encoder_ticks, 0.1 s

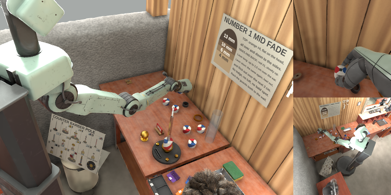R joints 14 47 42 3 -34 32, 924 -158 850, 43 26 -87, 76 -62 19, 26, tips 20 25 149, 20 86 150, 8 55 75, -14 52 67. Torso joints 597. Base. Camera -323 -575 1836, 68 37 -64, 51 -86 5
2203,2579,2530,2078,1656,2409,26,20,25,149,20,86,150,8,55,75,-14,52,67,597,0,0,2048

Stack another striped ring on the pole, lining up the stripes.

2203,2582,2518,2079,1665,2407,11,20,35,147,21,77,148,8,54,76,-14,52,67,623,0,0,2048
